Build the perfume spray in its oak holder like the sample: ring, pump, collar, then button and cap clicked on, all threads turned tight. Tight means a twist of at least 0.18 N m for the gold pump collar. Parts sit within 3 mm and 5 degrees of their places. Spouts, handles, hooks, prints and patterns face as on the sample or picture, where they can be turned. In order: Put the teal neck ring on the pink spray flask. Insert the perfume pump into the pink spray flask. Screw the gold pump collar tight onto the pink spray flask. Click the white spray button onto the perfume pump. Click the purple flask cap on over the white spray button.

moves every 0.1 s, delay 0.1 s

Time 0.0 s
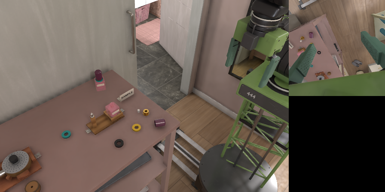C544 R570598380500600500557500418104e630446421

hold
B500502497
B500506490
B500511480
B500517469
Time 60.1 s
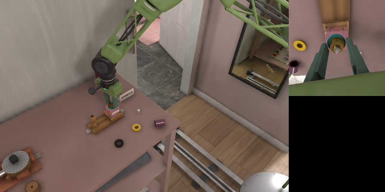C544 R461688435500600500422500563039e536538418

R501473500500501500500
R507472501497505505500
R513481502494509510497
R518491503493510511500
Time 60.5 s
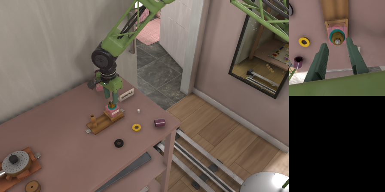C544 R462679435497600498424499566039e540531418

R518499503493510511500
R515504502493509510500
R512505503495507508500
R510504502496506507500
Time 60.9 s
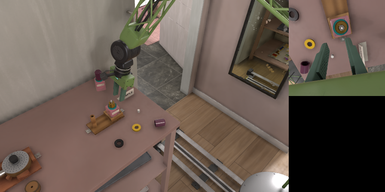C544 R469678436479597489436495576036e547522424

R508504501496506506500
R508504503496506506500
R507505502497505505500
R507505501497504505500
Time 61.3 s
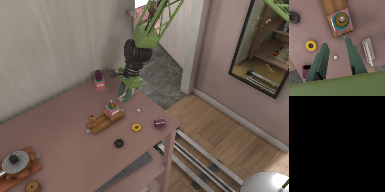C544 R473680437469594486444493582036e550521427

R507504501497504505500
R507505502497505504500
R506505502497505504500
R507506501497505505500
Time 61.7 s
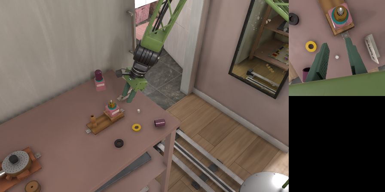C544 R477682438461591485450493586036e550521430

R507506502496505506500
R507507501496505506500
R507507502497506506500
R508509502496508508500
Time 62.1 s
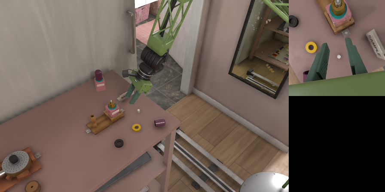C544 R480685439453587483457494590036e551523434

R509512503495509510500
R509516505494510511500
R509518504493511512500
R507519504494511511500
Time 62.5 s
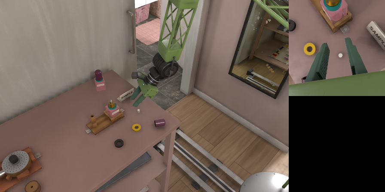C544 R484690440439578485471496595036e549528439

R504518503496508509500
R503513501497505506500
R501506501
hold
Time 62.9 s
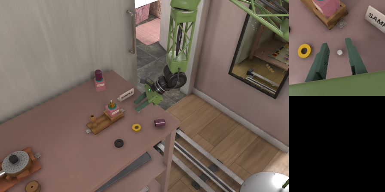C544 R486697441428568488483499599036e544539443

R500500500
hold
R500504499500500500490
R500511499
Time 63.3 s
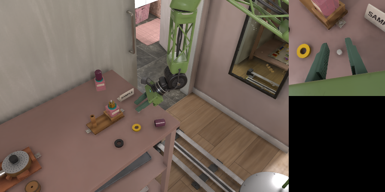C544 R486698441427568488484500599036e544540444

R500517499
R500516500
R500511500
hold
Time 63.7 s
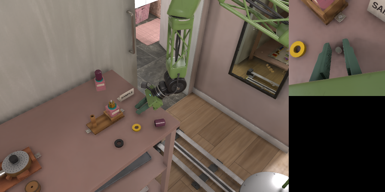C544 R486704441427568488484500599026e541545445

R500501500
R500500500500500500474
hold
hold
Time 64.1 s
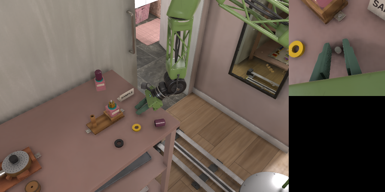C544 R486705441427568488484500599023e541547445

hold
hold
hold
hold
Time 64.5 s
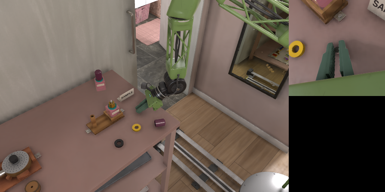C544 R486704441427568488484500599011e541547445

hold
R498487500500501500500
R495472499
R488460497500502501500
R479457496500504501500
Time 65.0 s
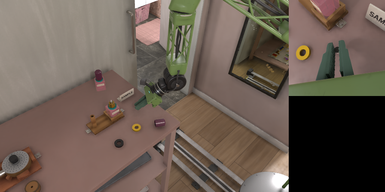C544 R484696441427567489485500599011e543541443

R470459494500504500500
R463464492500504500500
R457472491500504500500
R456480490500503500500
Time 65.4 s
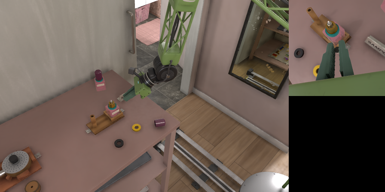C544 R470679438426567493491500600011e547527433

R464489492500503501500
R475499495
R487502498
R496501499
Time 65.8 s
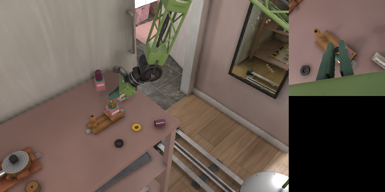C544 R456676435426567496494500600011e545526425

hold
hold
R500503500500500499500
R500505500
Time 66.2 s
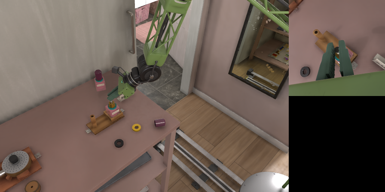C544 R456676435426567496494500600011e545527425

R499506499
R500506499
R500505500
R500505500
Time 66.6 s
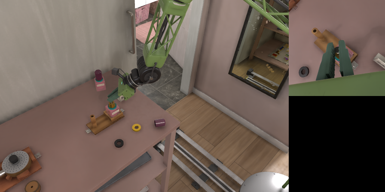C544 R456678434426567496494500600011e544528425

R500503500
hold
R500502500500500499500
hold
hold
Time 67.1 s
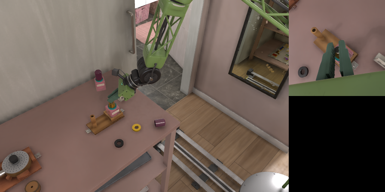C544 R456679435426567496494500600011e543529425

R499506500
R499509500
R499510500
hold
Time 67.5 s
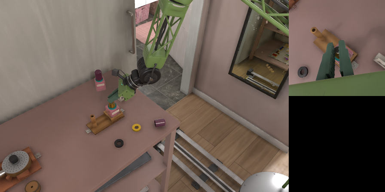C544 R456679435426567496494500600011e543530425

hold
R499505499
R500500499
R500497500
R500494500
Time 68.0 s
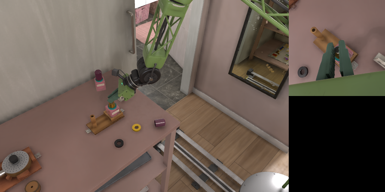C544 R456679435426568496494500600011e543529425

R500494500
hold
hold
R500503500
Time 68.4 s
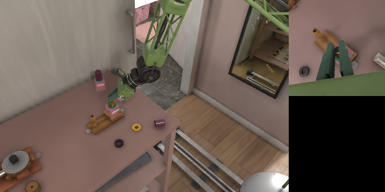C544 R456678434427568496494500600011e544528425

R500506500500500500515
hold
R501501500
hold
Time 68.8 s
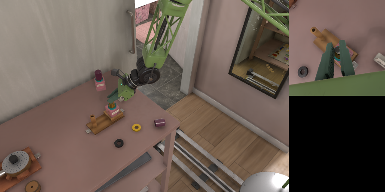C544 R455679435427568496494500600018e543529425

hold
hold
R505491498
R513484496500499500533
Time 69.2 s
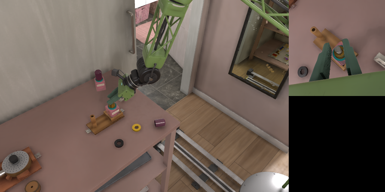C544 R456680435427568496494500600026e543529425

R529487493500498500500
R542498490500497499500
R547504488500497499500
R548507488500497499500
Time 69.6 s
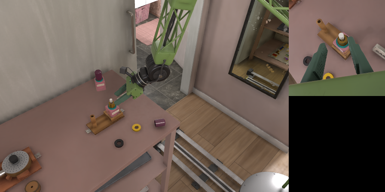C544 R467675431427568494492500600053e548522425

R548510488500496499500
R547512488500496499500
R547514489500497499500
R546516489500497499500
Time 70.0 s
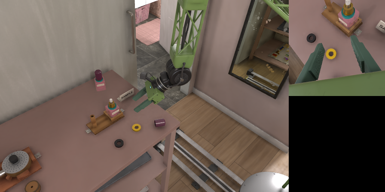C544 R489679426428569490486500599059e549521427

R544519489500496498500
R540521489500496498500
R528521492
R516519496
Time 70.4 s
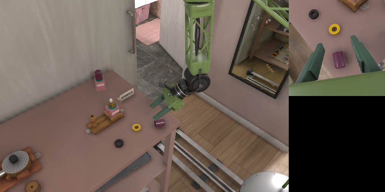C544 R508687421430570487482500598059e547527431

R508512498500499500500
hold
hold
hold
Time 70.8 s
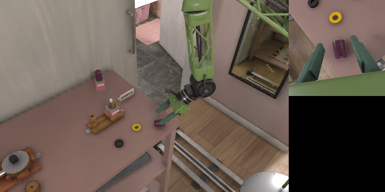C544 R513692420430570486480500598059e544533433

hold
hold
R500510500500500500489
R500520501
R499522501
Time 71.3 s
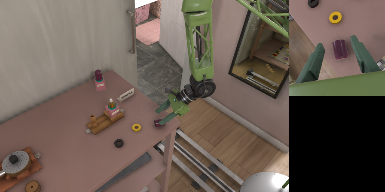C544 R513693420430570486480500598056e543535434

R500517500
R501514500
R500512500
R500507500
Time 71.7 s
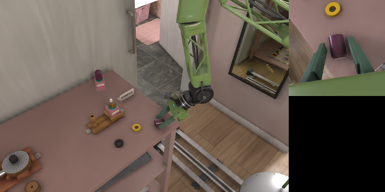C544 R512702420430570486480500598048e539543435

hold
hold
R500500500500500500460
R500500500500500500460
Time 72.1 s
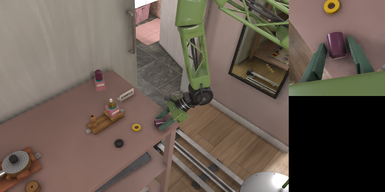C544 R512704420430570486480500598047e538545436

R500500500500500500460
R500500500500500500465
hold
hold
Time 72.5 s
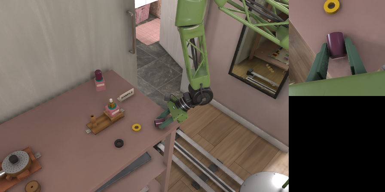C544 R512704420430570486480500598034e538545436

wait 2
R498489501505494501500
R495477501511488502500
R492472502518481504500
R488474502523476505500
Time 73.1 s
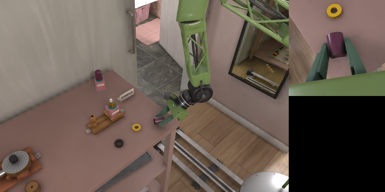C544 R511699421430570486472491596034e540540435

R484477504525474506500
R482478504525474506500
R481481505525474506500
R479483505526474506500
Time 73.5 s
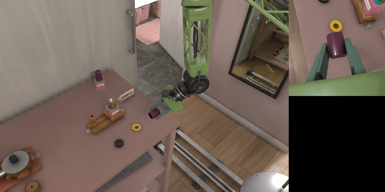C544 R505688422430570485442456568034e546528433

R478485506526474507500
R477486505526474507500
R477487506526474506500
R476488506526474506500
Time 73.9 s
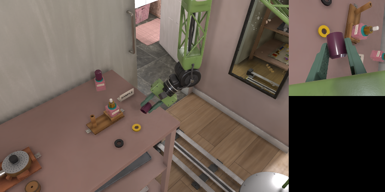C544 R495681424429569484429432519034e550522431

R475489507526475506500
R475490507526475506500
R476491506527475506500
R476492506527474505500
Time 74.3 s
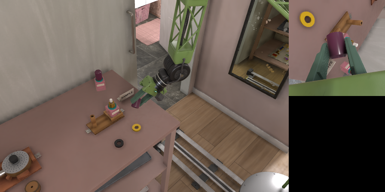C544 R484676427430569484439430463034e551519430

R475492507527475505500
R474493507527475505500
R474494507527475505500
R474495507527475505500
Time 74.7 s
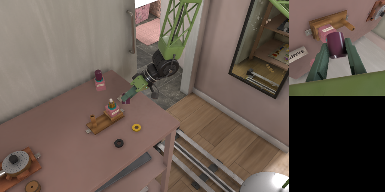C544 R473673430430570486468451419034e551519428

R475496507526475505500
R475498506525476504500
R478501505520482503500
R482503504513489502500
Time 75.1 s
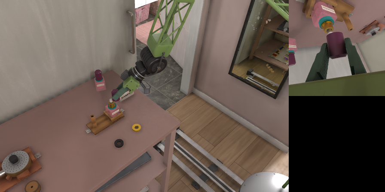C544 R462671433431571487506487401034e550521427

R490503503506495501500
R497501502502498501500
hold
hold
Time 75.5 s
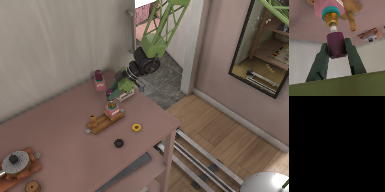C544 R457672434430571488517500401034e548523427

R500505499
R501509499
R501513499
R501515500
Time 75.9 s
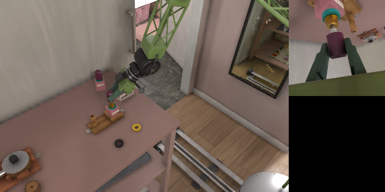C544 R457674434430571488517500401034e547524427

R500514500
R500511500
R500510500
R499511500
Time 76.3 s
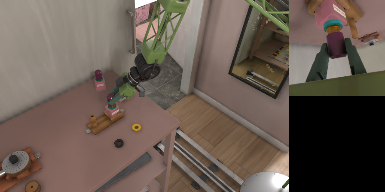C544 R457680434430571488517500401034e545529428

R500506500
hold
hold
hold
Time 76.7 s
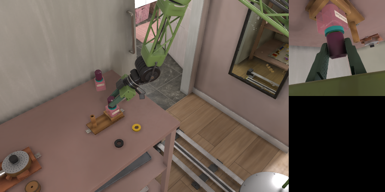C544 R457683434431571488517500401034e543531428

R499504500
R498508500
hold
hold
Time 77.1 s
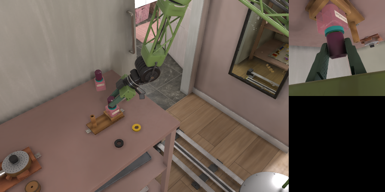C544 R457683434430571488517500401034e543531428

R498511500
R498513499
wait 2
R497516500
R497518500
hold
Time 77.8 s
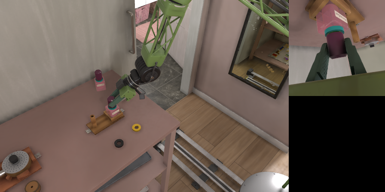C544 R457683434430571488517500401034e543532429

hold
R496521499
R496523499
hold
hold
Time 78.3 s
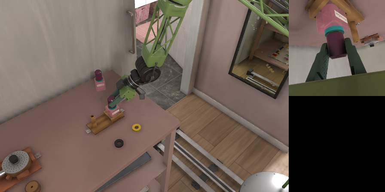C544 R457683434430570488517500401034e543532429

R497518500
R498512500
R499507500
R499501500
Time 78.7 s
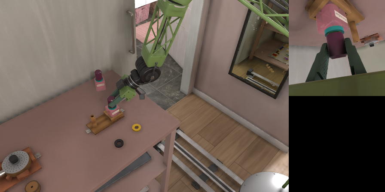C544 R457683434430570488517500401034e543532429

R500497500
R500494500
R500494500
hold
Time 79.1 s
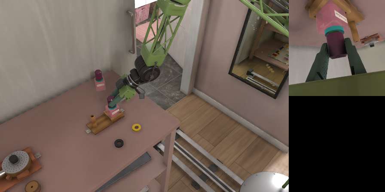C544 R457682434430571488517500401034e544530428

R500499500
hold
hold
R500504500
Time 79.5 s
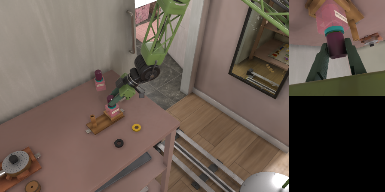C544 R457681434430571488517500401034e544530428

R500507500500500500521
R500505500
R501501500
hold
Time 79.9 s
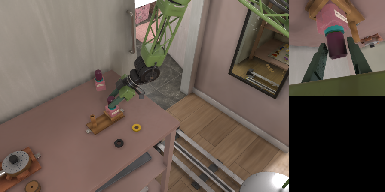C544 R457683434430571488517500401050e543531428

hold
hold
hold
R504491501
R509481502500501500500
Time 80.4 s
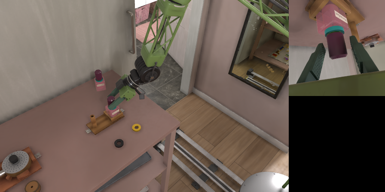C544 R457683434430571488517500401055e543531428

R516473503
R520471503500501500525
R523469504500501500500
R525471504500502500500
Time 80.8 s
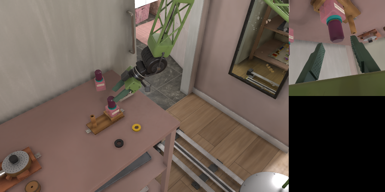C544 R465671436430571490515500401063e550521428

R520479503
R514486503
R507493502
hold
